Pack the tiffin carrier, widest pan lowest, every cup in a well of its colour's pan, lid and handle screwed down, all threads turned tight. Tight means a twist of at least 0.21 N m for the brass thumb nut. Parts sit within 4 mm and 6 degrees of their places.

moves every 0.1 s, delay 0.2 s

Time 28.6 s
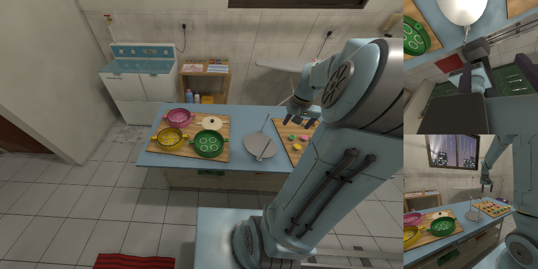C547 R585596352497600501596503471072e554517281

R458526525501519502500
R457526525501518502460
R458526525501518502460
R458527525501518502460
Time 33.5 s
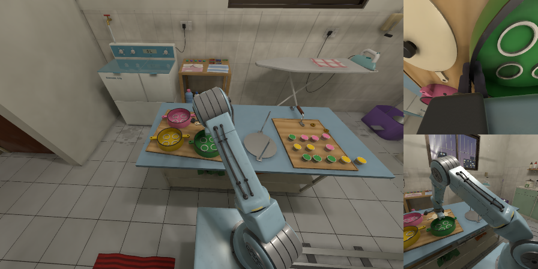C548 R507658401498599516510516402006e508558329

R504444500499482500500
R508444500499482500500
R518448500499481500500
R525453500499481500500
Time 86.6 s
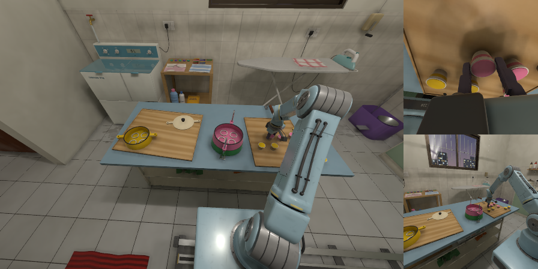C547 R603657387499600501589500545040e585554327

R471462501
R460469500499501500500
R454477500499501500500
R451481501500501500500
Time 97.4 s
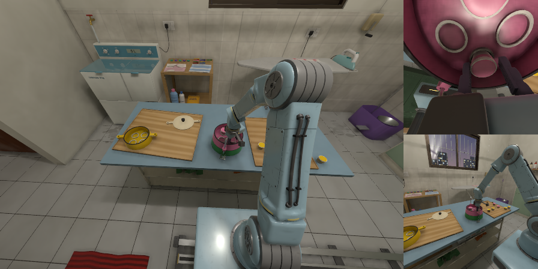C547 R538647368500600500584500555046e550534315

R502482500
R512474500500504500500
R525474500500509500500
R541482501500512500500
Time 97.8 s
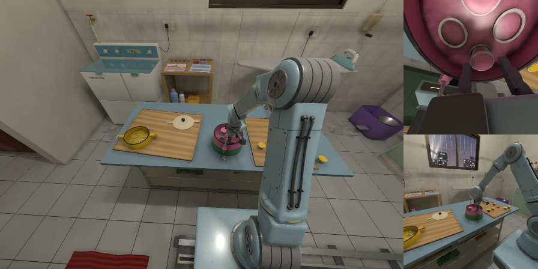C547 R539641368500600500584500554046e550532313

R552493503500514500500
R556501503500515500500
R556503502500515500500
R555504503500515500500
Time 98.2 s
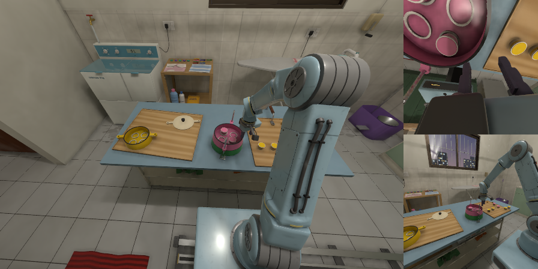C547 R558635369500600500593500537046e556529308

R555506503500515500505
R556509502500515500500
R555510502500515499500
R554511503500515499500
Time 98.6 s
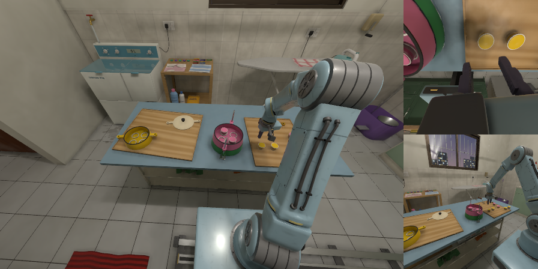C547 R582637370499600500599501515050e566532310

R554512503500516500500
R554513502500516500500
R553514502500515500500
R551515503500515500500
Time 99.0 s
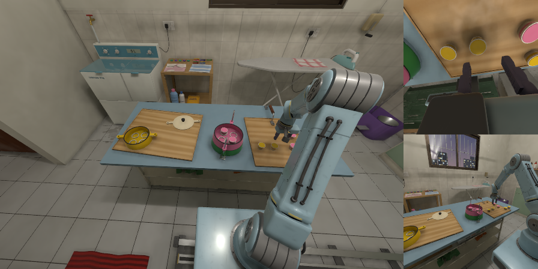C547 R606642372500600500600500491051e577538314

R547517502500514500500
R534516502500510499500
R519513501500506499500
R507508501
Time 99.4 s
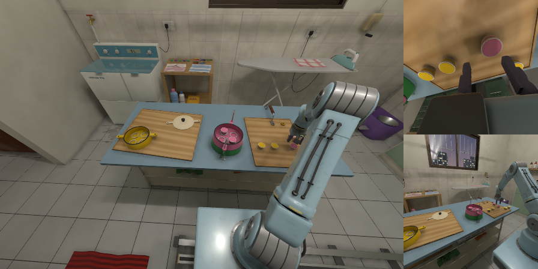C547 R627649373499600499595501470051e589548319

R503504500
hold
hold
R499500500
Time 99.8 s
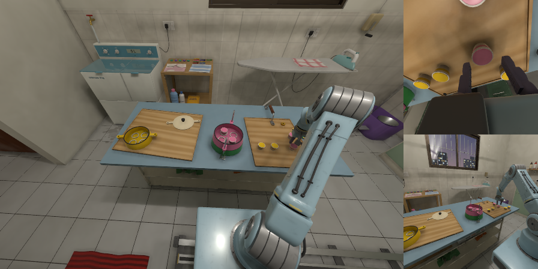C547 R631652373500600500594500467051e592552321

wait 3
R500507500
R500514500501501501500
R501517500
R501514499
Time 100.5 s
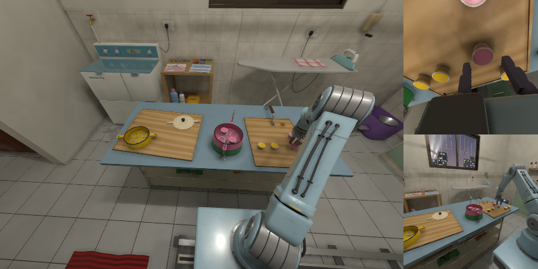C547 R631653373500600500594500467051e592552322

R501509500
R501504500
hold
R500500500500500500487
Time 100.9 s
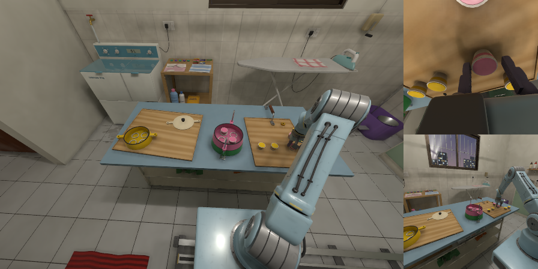C547 R631660373499600500594501466051e594555323

hold
hold
hold
hold
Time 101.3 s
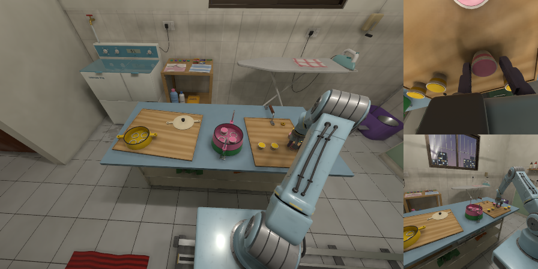C547 R631660373499600500594501466043e594555323

hold
R500492500500500500497
R498482500500501500500
R492469501500504500500
R483460503500507500500
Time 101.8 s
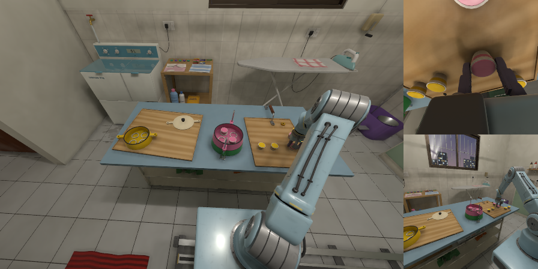C548 R631659373499600500594501466040e594555323

R470460506500508499500
R460468508499508500500
R453478510499509500500
R451483510500509500500
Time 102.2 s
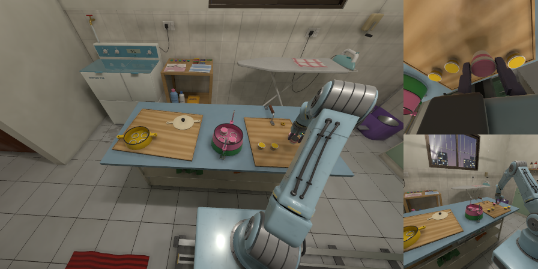C547 R623643374500600501591501458040e585545319

R448487510500509500500
R449490510500509500500
R448491510500508500500
R447491510500508500500
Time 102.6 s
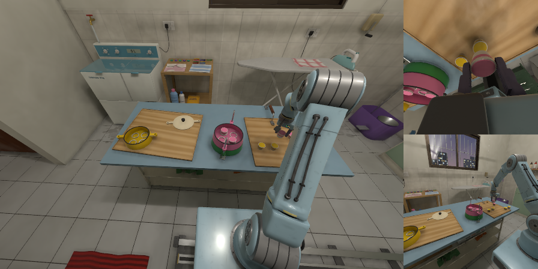C547 R602635378500600500584500446040e571539318

R448492511499510500500
R448493511499511500500
R447494512500513500500
R447495511500514501500
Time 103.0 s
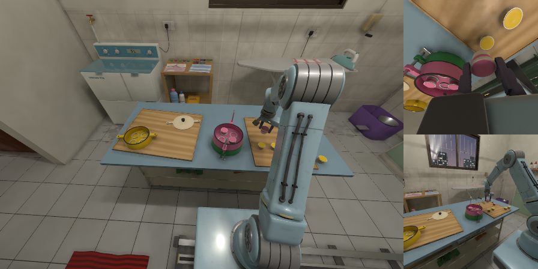C547 R579631382500600500576500435040e558536317

R449500512500515500500
R450508512500515500500
R461522509500514500500
R477533505500512500500
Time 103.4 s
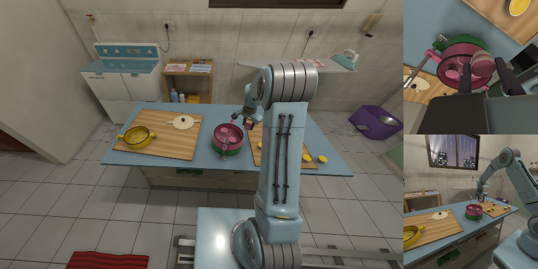C547 R556630387500600500561500421040e545536318

R490530502500507500500
R497520501
R500511500
R500505500
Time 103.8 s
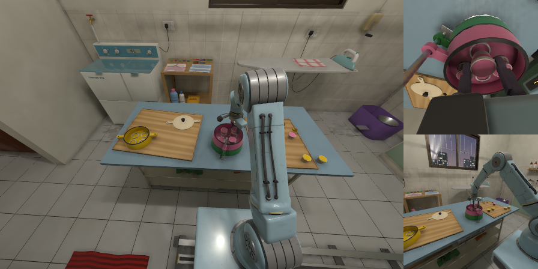C548 R544641389500600499546499411040e537541324

R500501500
hold
hold
hold
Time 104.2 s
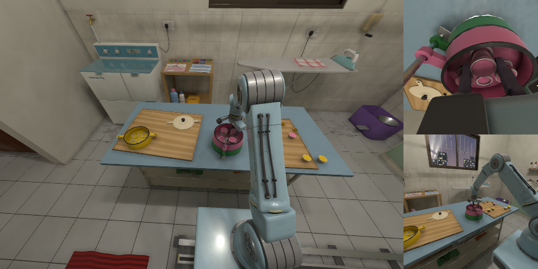C547 R544644389500600499546499411040e537543326

R501503500
R501507499
R501507499500500501500
R500505500501500501506
hold
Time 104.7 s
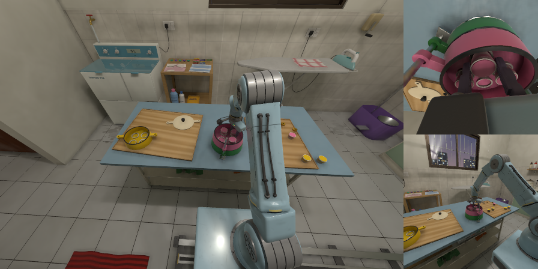C547 R544646389500600499546500411040e537543326

hold
hold
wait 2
R500491500e503496497
R500482501e503493493
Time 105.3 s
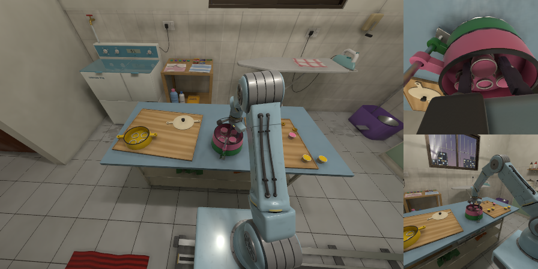C547 R544647389499600500546501411046e538544327

R504475501e504491490
R510474502e506491491
R527481503
R543491503
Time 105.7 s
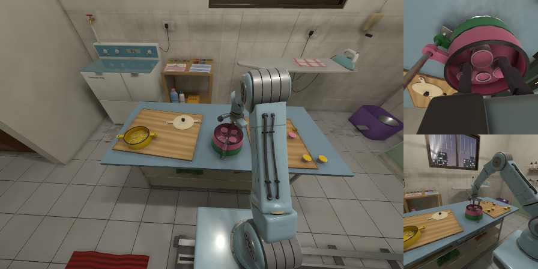C547 R546638390499600500546501411046e539541324

R553497504
R555499504
R555502504
R555504504499500499505
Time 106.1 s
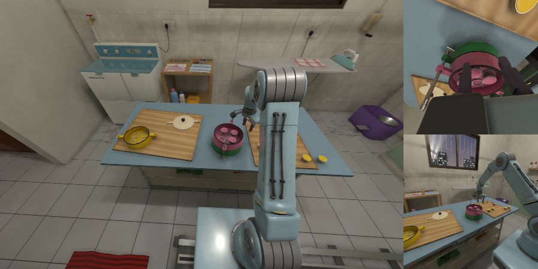C547 R564634392499600500546501411046e547540324

R555505504
R555508505
R555509504
R553511504
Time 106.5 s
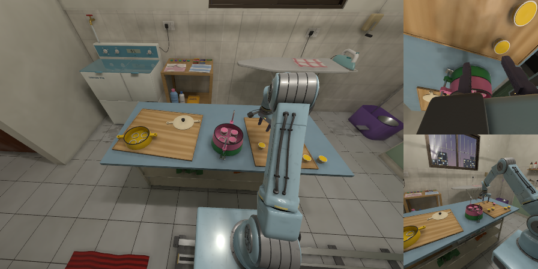C547 R588636394500600499546500411051e559545327

R553512504
R553513504
R553514504
R553515504
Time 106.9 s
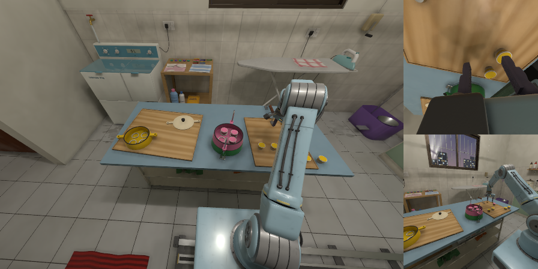C547 R612641396500600499546500411051e573554332

R550516504
R546516504
R532515503
R517512502
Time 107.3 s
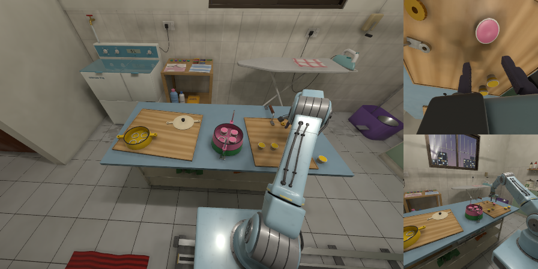C547 R634648398500600499546500411051e588567336

R506507501
R502504500
hold
hold
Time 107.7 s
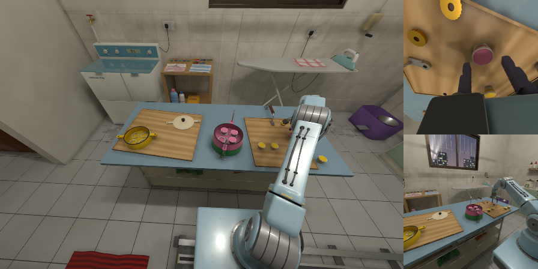C547 R641652399500600500546500411051e595576337

hold
R500507500
R499514500501501500500
R500517499
R500514498
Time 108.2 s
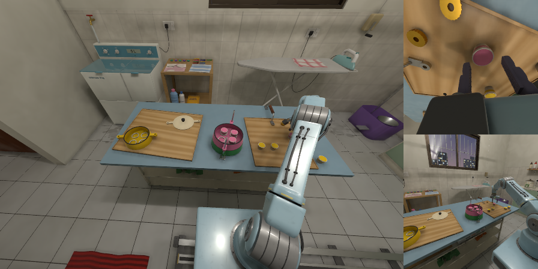C547 R641653399500600500546500411051e595576337

R500510499
R500504500
hold
hold
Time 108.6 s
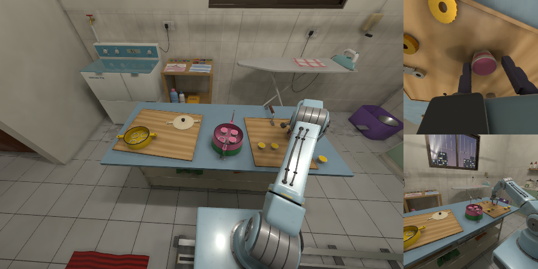C547 R641660398500600501546501411051e595578337

R500500500500500500487
hold
hold
hold
hold
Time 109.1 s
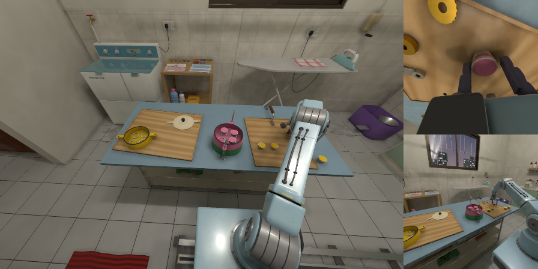C547 R641660398500600501546501411045e595579338

hold
R500492500
R498483499
R487471498
R475466496
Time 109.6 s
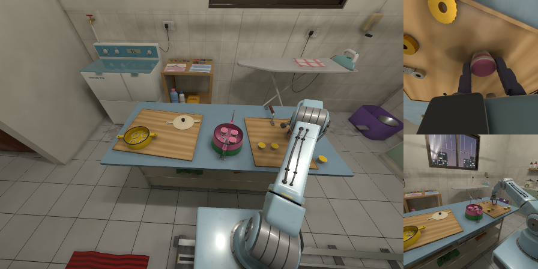C547 R641659398500600501546501411040e595578337

R462467495
R454476494
R449482494
R448486493
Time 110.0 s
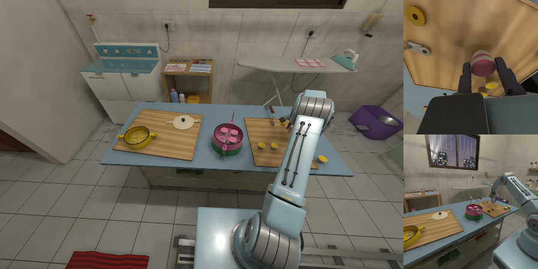C547 R631646397500600501546501411040e587565334

R448488492
R448490493
R447491493499499501500
R446492493
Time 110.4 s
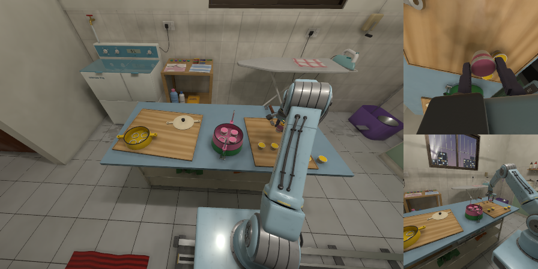C547 R609639393500600501546501411040e573551330

R447493493
R447492493500500500500
R448492493
R447493492
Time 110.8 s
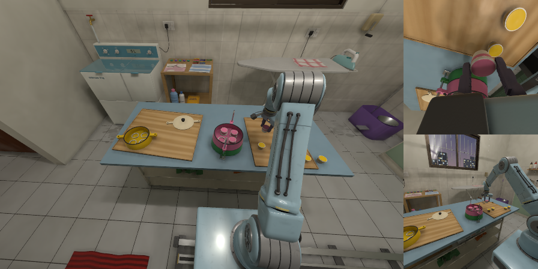C547 R585636390499600500546500411040e559542325

R447493492
R447493493
R448494493
R447496492
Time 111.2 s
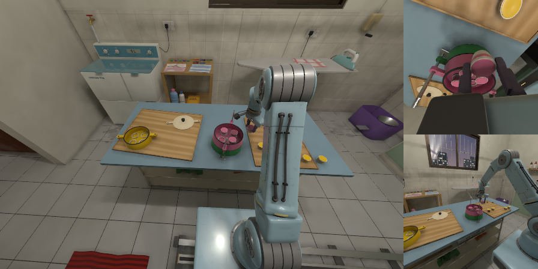C547 R562632386500600500546500411040e547536319

R447500492
R450507493
R457519494
R469529495
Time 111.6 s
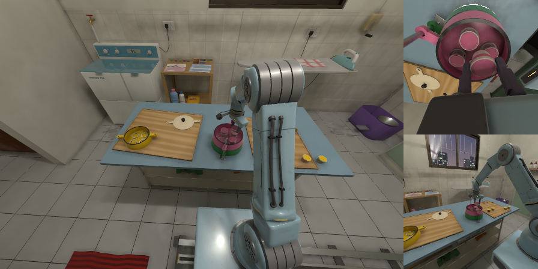C547 R539631382500600500546500411040e536534315

R483528498
R494520499
R500510500
R501505500
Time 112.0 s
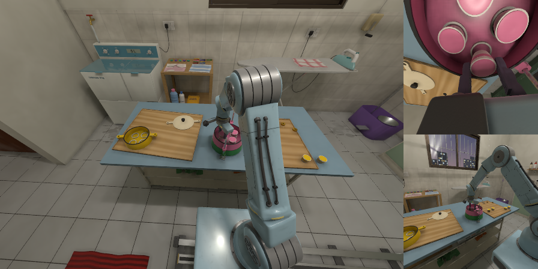C547 R525641380500600500546500411040e529537317

hold
hold
hold
R500503500
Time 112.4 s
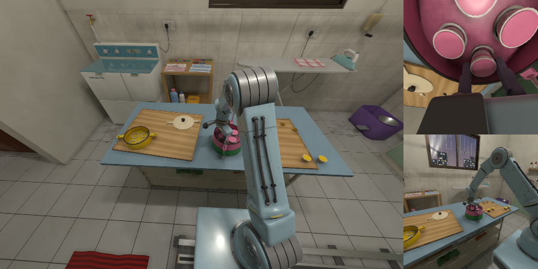C547 R525644380499600500546500411040e528539319

R501507499
R501507499
R500504500500500500506
R500502500
hold
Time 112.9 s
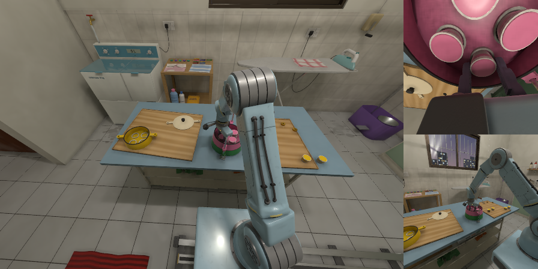C547 R525646380499600500546500411040e528539320

hold
hold
hold
R500492500
R499484501499499500500
